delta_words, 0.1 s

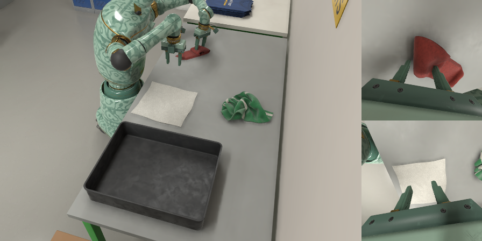R -27 862 1229, 0 100 0, 96 0 -27, 49. L 131 1032 1640, -12 99 -12, -67 -17 -72, 56. Base. Camera 1063, 1 72 69, 100 -1 0

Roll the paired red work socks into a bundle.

R right 0 L down 9 away 1 tipnear 1 tipleft 1 close 1 B500500500
